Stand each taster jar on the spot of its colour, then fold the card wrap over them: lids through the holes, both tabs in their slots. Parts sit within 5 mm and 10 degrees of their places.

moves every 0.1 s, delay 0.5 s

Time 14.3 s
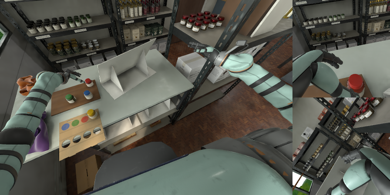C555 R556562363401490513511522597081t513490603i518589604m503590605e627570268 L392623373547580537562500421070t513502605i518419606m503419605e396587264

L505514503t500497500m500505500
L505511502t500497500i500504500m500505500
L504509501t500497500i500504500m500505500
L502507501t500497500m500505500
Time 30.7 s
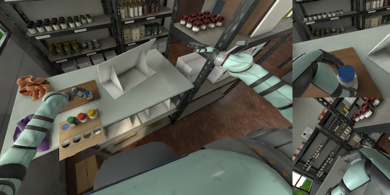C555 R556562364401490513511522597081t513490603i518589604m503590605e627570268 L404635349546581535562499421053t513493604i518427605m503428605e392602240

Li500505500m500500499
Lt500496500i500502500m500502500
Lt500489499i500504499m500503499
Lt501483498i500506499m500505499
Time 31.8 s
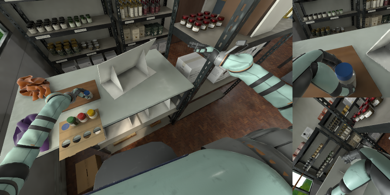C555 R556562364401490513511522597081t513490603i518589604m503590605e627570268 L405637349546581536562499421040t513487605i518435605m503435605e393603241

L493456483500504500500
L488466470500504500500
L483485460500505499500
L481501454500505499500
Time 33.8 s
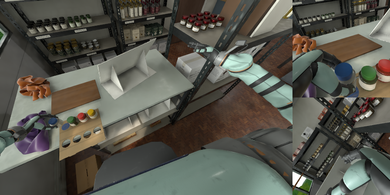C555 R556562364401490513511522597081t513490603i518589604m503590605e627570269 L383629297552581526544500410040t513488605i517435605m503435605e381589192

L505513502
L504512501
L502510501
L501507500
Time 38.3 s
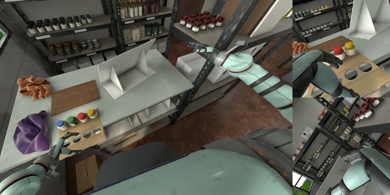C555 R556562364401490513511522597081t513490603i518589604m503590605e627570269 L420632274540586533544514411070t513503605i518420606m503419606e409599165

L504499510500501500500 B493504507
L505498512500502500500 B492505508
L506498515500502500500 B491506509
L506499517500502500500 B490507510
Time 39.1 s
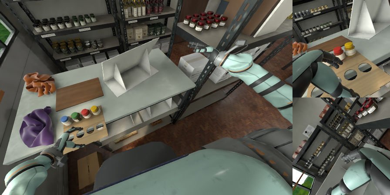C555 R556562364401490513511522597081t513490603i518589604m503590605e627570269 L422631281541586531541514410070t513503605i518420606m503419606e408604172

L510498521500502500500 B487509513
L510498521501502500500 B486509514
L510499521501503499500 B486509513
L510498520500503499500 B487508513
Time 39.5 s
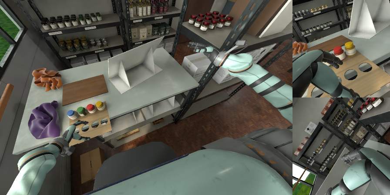C555 R556562364401490513511522597081t513490603i518589604m503590605e628570269 L426632289542586530538514408070t513503605i518420606m503419606e407609182

L510498520500502500500 B487508513
L511499520500502501500 B487508512
L511499518500503500500 B488508511
L509498516 B489507511
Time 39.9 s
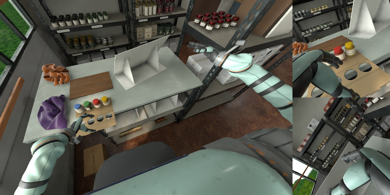C555 R556562364401490514511522597081t513490603i518589604m503590605e627570269 L431632299543586529534514407070t513503605i518420606m503419606e408614193

L508498515500502500500 B490507510
L508499513 B491506509
L507499512501501500500 B492505508
L506498510501501500500 B493505507
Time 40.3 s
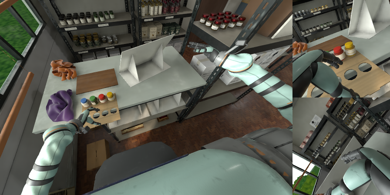C555 R556562364401490514511522597081t513490603i518589604m503590605e627570269 L436632308544586527530514406070t513503605i518420606m503419606e408617204

L505498508500501500500 B494504506
L503498505500501500500 B495503504
L502499503 B497502503
L501499501
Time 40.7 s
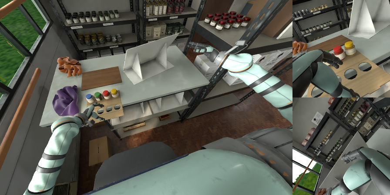C555 R556562364401490513511522597081t513490603i518589604m503590605e627570269 L440632315545586525528513405070t513503605i518420606m503419606e409619213

hold
hold
hold
hold
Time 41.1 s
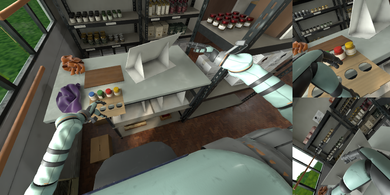C555 R556562364401490513511522597081t513490603i518589604m503590605e627570269 L442632318545586525526514405070t513503605i518420606m503419606e410619216

hold
Li500499500m500501500
Lt500502500i499497500m500514496
Lt500505499i497494499m501534483
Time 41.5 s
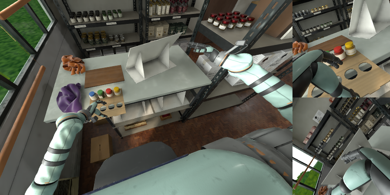C555 R556562364401490513511522597081t513490603i518589604m503590605e627570269 L442632318545586525526514404070t513503605i518420606m503419606e410619216

Lt500507499i496493499m501539468
Lt500506498i496495498m502529466
Lt500504499m501513476
hold
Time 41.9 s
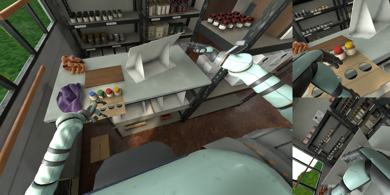C555 R556562364401490513511522597081t513490603i518589604m503590605e627570269 L442632318545586525526514405070t513503605i518419606m503420606e410619216

Lm500502494
Lm500500495
Li500496499m500500496
hold
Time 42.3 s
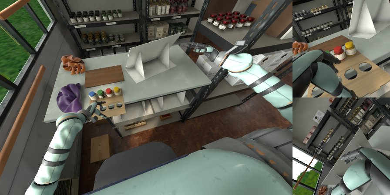C555 R556562364401490513511522597081t513490603i518589604m503590605e627570269 L442632318545586525526514405060t513509604i514413605m505461573e410619216

hold
hold
hold
hold
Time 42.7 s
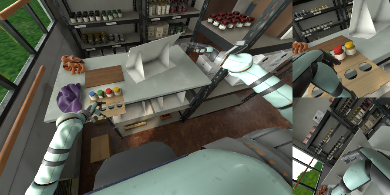C555 R556562364401490513511522597081t513490603i518589604m503590605e627570269 L442632318545586525526514405059t513511603i513415605m505463564e410619216

L501503494503500502500t500492501i500505501
L503507490507499505500t500488497i500510497
L504510487510498507500t500485491i500512493
L504513487512498508500t500487487i500510489
L504517490513498510500t500489489i500509488
L502519492513498510500t500489494i500510493
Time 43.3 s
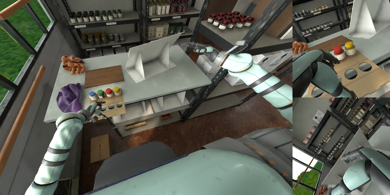C555 R556562364401490513511522597081t513490603i518589604m503590605e627570269 L442632318545586525526514405060t513511603i513412604m505463562e411619215

L501518496512499508500t501490497i501511496
L500517500511499506500t500498499i500501498
L499514503509499503500t500496499i500504499m500500498
L497511505507500502500t500499500i500503500m501500500
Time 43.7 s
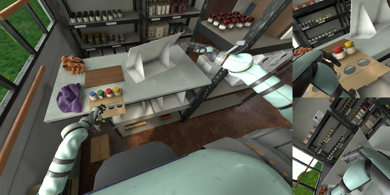C555 R556562364401490513511522597081t513490603i518589604m503590605e627570269 L443636314536586537526529408037t513495597i513426599m505463562e416621206

L496506508504500501500m500500501
L496502509i500500501m500500501
L497500508t500498499i500503499
L497499506t500499500i500501500
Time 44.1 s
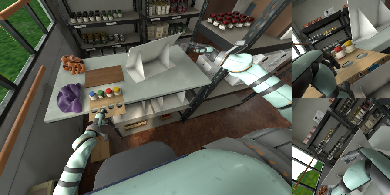C555 R556562364401490513511522597081t513490603i518589604m503590605e627570269 L444645313524581553523549416021t514484591i513437591m505463562e425623198

L498498503i500503499
Li500499500
hold
hold
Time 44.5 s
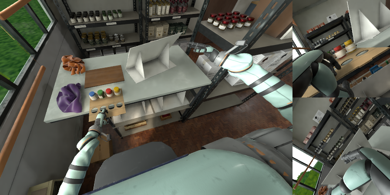C555 R556562364401490513511522597081t513490603i518589604m503590605e627570269 L443648317523578558522554419019t514483591i514439592m505463562e426623200

hold
hold
L499499498
hold
hold
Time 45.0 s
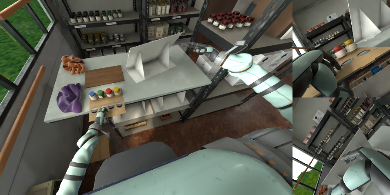C555 R556562364401490513511522597081t513490603i518589604m503590605e627570269 L442648319523578558522554419018t514482591i514439591m505463562e426624202

hold
L500496499t501495500i501504501
L500494498
L500493498i501505500
L499491498i500505500
L499490498i500505500
L499488499499500500500t500498500i500505500
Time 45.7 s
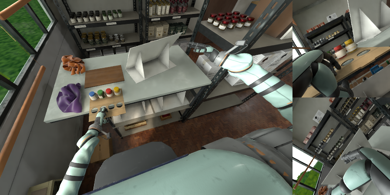C555 R556562364401490513511522597081t513490603i518589604m503590605e627570269 L442648319523578558522554419018t514482591i514439591m505463562e426623202

L499487500498500499500t500498500i500505500
L499487501498500499500t500497500i500505500
L498487501498500499500t500502500i501505500
L499486502498500499500i501505500
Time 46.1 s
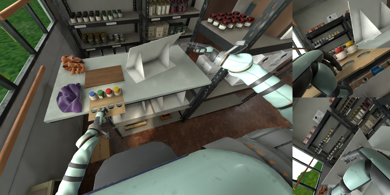C555 R556562364401490513511522597081t513490603i518589604m503590605e627570269 L442646318523578558522554419011t514477591i515445592m505463562e426623201

L499487502498500499500i501505499
L499488501497500499500t500499499i500501499
L498489502t500495498i500502498m500500499
L498489502498500500500t501492497i501504497m500500497
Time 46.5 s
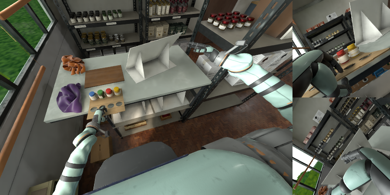C555 R556562364401490513511522597081t513490603i518589604m503590605e627570269 L442641318523579556523552418006t514475591i515450592m505463562e424623202

L498490502498500500500t501490496i501507496
L498492502498500499500m500500497
L499494501i501506498m500500497
L499497499t501493498
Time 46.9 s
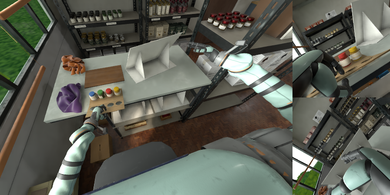C555 R556562364401490513511522597081t513490603i518589604m503590605e627570269 L442636319524581553524548416006t514478591i516455591m505463562e422623205

Lt501492497i501507497m500500497
Lt501491497i502508496
L499497500t501490496i501508495m500500497
L498491504496500499500i501508495
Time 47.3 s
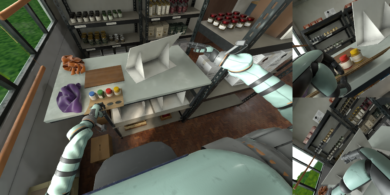C555 R556562364401490513511522597081t513490603i518589604m503590605e627570269 L442633321525582551524546414000t515473589i516457590m505463559e421623208

L496485509492500498500m500500498
L495481514489500497500t501490495m500499498e486495534
L495480516486500496500e486493541
L494483516483500495500e491492544
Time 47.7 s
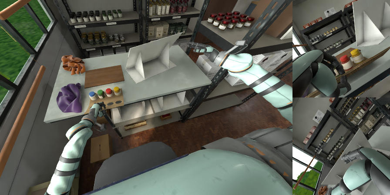C555 R556562364401490513511522597081t513490603i518589604m503590605e627570269 L442632321525582551524546414000t515472590i517458591m505463556e421623208

L495486515482501495500
L495487515482501495500
L495488515482500495500
L495490515481500495500
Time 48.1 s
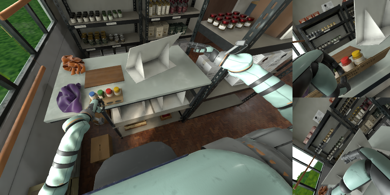C555 R556562364401490513511522597081t513490603i518589604m503590605e627570269 L441627325527586542525536410000t514472591i516459590m505463554e417622217

L494491516481500495500
L494492517482500496500
L494494518482500496500
L493496520481500495500
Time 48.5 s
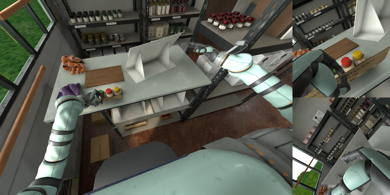C555 R556562364401490514511522597081t513490603i518589604m503590605e627570269 L439621331534592518526509404000t514472590i516459590m505462553e414617236

L492497522482500495500
L492499523485500496500
L492502522489500497500
L493508519495499499500
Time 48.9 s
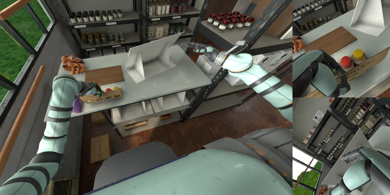C555 R556562364401490514511522597081t513490603i518589604m503590605e627570269 L437618337541591492526480405000t514472590i516459590m505462553e412608254

L494515515500499501500
L496517509503500501500
L497516504504500501500
L498510501
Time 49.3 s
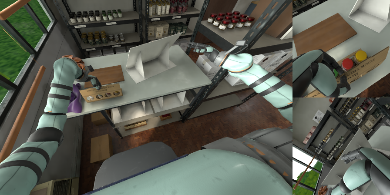C555 R556562364401490514511522597081t513490603i518589604m503590605e627570268 L435617347548582468523454414000t514471590i516459590m505462553e413595270

hold
hold
hold
L499494498502499500500t501495498i501504498
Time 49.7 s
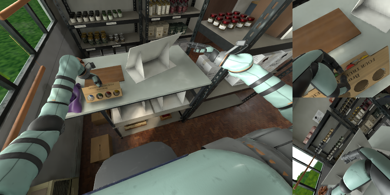C555 R556562363401490514511522597081t513490603i518589604m503590605e627570268 L433623354549580465522450417000t515471590i516459591m505462553e416588276

L499488497503499500500t501500500i500501500
L498482496505500500500t500501500i500499500
L498476494507500500500t500502500i500498500
L499470490510499500500t499502500i499497500
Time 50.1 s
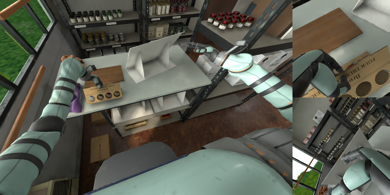C555 R556562363401490513511522597081t513490603i518589604m503590605e627570268 L432625354548581466523451416000t515471590i516459591m505462553e416589276

L501467485512499499500t499503499i499497500
L504473476513499500500t499508500i498488500m500501504e494521478
L508480467513499501500t499513500i498483500m500501506
L510487459510500501500t498514502i497480500
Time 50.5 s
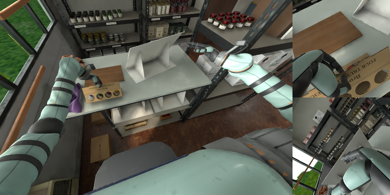C555 R556562363401490513511522597081t513490603i518589604m503590605e627570268 L432621354548582470524455414000t515472590i516458591m505462553e415591274

L511493456508501501500t499516507i498481502m500500505
L511498458506501501500t499516512i499482509m500500504
L510501462505500501500t500518512i500482513e502519470
L508505467504500501500t501516507i500484510m500500502e506518471
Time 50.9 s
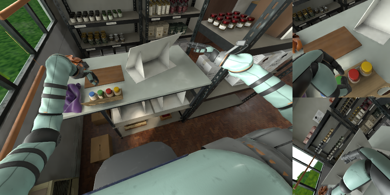C555 R556562363401490513511522597081t513490603i518589604m503590605e627570268 L433609348548587486526471408005t515476590i516454591m505463553e411598266

L507509472503501501500t500510502
L506511477503501500500t499505499i500494500
L505511482502501500500t499502499
L503506489
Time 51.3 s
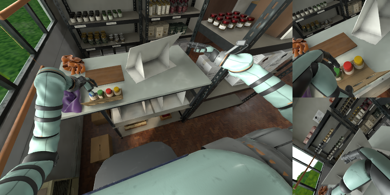C555 R556562364401490513511522597081t513490603i518589604m503590605e627570268 L438606331546589499527486405035t513494597i513429595m505463560e408608251

L500501496500500500500
hold
hold
hold
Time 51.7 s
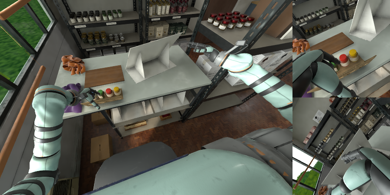C555 R556562364401490513511522597081t513490603i518589604m503590605e627570269 L441609319544590505527492404059t513509604i513413604m505463562e411615239

Li501498499m500500502
Li502498500m499498515
Li504498500m498482535
Li504498500m498462539
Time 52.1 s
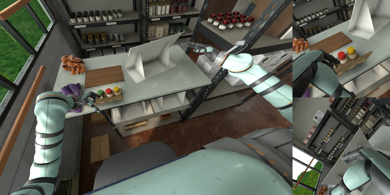C555 R556562364401490513511522597081t513490603i518589604m503590605e627570269 L442611317544590506527493404060t513510603i513412604m505463562e412617236

Lm499454529
hold
Lm500479501
Lm500489499
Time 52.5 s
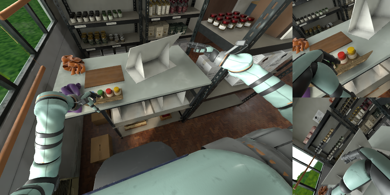C555 R556562364401490513511522597081t513490603i518589604m503590605e627570269 L442611316544590506526493404060t513510603i514412604m505464570e412617236

hold
hold
hold
hold
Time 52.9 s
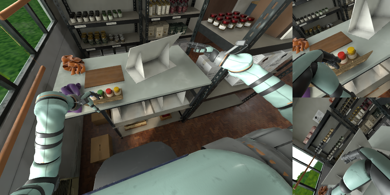C555 R556562364401490513511522597081t513490603i518589604m503590605e627570269 L442611316544590506526493404081t513510603i517411604m503419607e412617236

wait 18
L502503491503500501500
L504509484506500501500
L504515485508500502500
L502519491509500502500
L499521501508500502500
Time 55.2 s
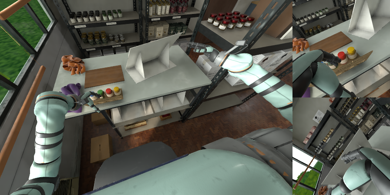C555 R556562364401490513511522597081t513490603i518589604m503590605e627570269 L442611316544590506526493404081t513510603i517411604m503410606e412617236

L496519509506500502500
L494505516504500501500
L493492521
L492488525501499501500
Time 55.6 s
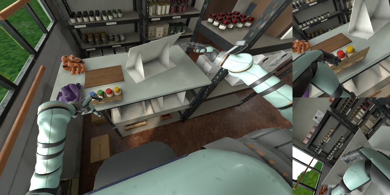C555 R556562364401490513511522597081t513490603i518589604m503590605e627570269 L443615312542590512527501404081t513510603i517411604m503410606e415620226

L492490527502499502500
L492493529504500503500
L491498529506500505500
L491503528508499507500
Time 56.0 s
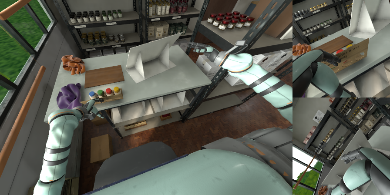C555 R556562364401490513511522597081t513490603i518589604m503590605e627570269 L442622316540589521526510404081t513510603i517411604m503410606e417621222

L492508527510498509500
L493512525511498510500
L494516523512497510500m500499499
L494518521512497510500
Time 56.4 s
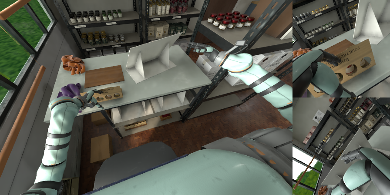C555 R556562364401490514511522597081t513490603i518589604m503590605e627570269 L439619329537590523526514404081t513510603i517411604m503410606e415619233

L495517519509497509500
L496514516499498504500
L496511512489499499500
L496508509485499497500
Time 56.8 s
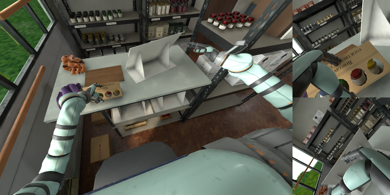C555 R556562364401490514511522597081t513490603i518589604m503590605e627570269 L435622342525590535525529408081t513510603i517411604m503411606e416618237

L496507507485500496500
L497507507488500497500m500500501
L497506506491500498500t499498501
L497504504495500498500
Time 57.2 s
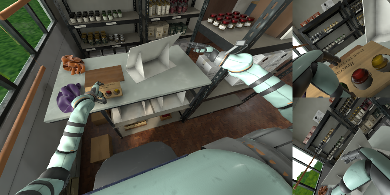C555 R556562364401490514511522597081t513490603i518589604m503590605e627570269 L432631352514590542525538411081t513511603i517411604m503410605e418617243

L498502501t498494502
Lt498491503i500502501
Lt498490503i500503501
Lt500499500i501493497m500490498
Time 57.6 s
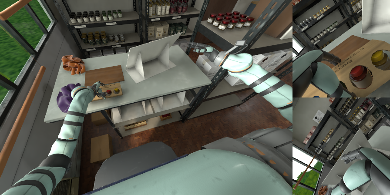C555 R556562364401490514511522597081t513490603i518589604m503590605e627570269 L431633355519595524526518405081t514514602i518410604m504409605e418613252

Lt500501500i502489494m500485496
Lm500486496
Li502492494m500491497
Li501491494
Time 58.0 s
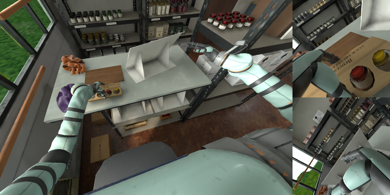C555 R556562364401490513511522597081t513490603i518589604m503590605e627570269 L431634355520596520526515405081t514516601i518409603m504410605e418612253

hold
Li499492494
Li498492493
Li497492493
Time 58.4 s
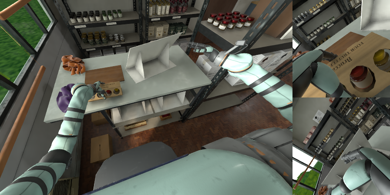C555 R556562364401490513511522597081t513490603i518589604m503590605e627570269 L431634355520596521526515405081t514519600i519401600m504397602e418612252

hold
Li500496496
Li502499499
Li505502502
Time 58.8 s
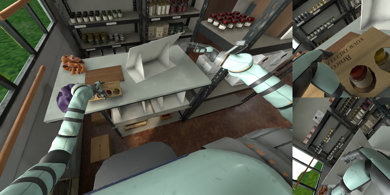C555 R556562364401490513511522597081t513490603i518589604m503590605e627570269 L431634355520596521526515405081t514520600i520395596m504393601e418612252

Li506505504
L500497498502500501500i505507505
L501496496504500501500i502509505
L501494493506500502500t499496502i499507504
